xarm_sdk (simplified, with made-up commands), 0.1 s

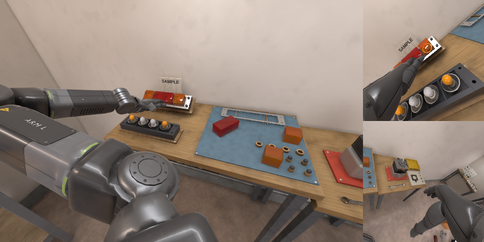R 432 -58 337, 0 0 -100, 100 0 0, 96, tips 15 -12 123, 21 106 124, 4 106 125, -13 107 122, -28 104 102. L 117 683 72, 10 17 -98, -66 -73 -19, 30, tips 57 -103 74, 26 -143 97, 4 -153 102, -17 -145 97, -39 -120 89. Base. Head 69 36. Camera 63 84 485, 25 76 -60, 93 -36 -7
right.set_servo_cartesian([431.7, -57.7, 336.9, -179.9, 0.2, 89.9])
right.set_gripper_position(850)
right.move_thumb(14.9, -12.0, 123.1)
right.move_index(21.1, 105.6, 124.2)
right.move_middle(4.0, 106.3, 125.3)
right.move_ring(-12.5, 106.7, 121.6)
right.move_little(-28.1, 104.3, 102.2)
left.set_servo_cartesian([117.2, 682.7, 71.9, -168.9, 2.1, -41.9])
left.set_gripper_position(265)
left.move_thumb(57.1, -103.2, 74.0)
left.move_index(26.3, -143.0, 96.5)
left.move_middle(4.5, -153.4, 101.9)
left.move_ring(-17.4, -144.6, 97.4)
left.move_little(-39.2, -120.3, 88.6)
base.move(0.0, 0.0, 0.0)
head.move(68.8, 35.6)

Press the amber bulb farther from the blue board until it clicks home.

right.set_servo_cartesian([431.3, -57.6, 337.4, -179.9, 0.2, 89.9])
left.set_servo_cartesian([99.9, 704.4, 63.1, -164.4, 2.4, -34.7])
left.set_gripper_position(258)
left.move_thumb(54.1, -104.2, 74.0)
left.move_index(26.2, -143.1, 96.5)
left.move_middle(4.0, -153.0, 101.8)
left.move_little(-39.4, -123.1, 85.9)
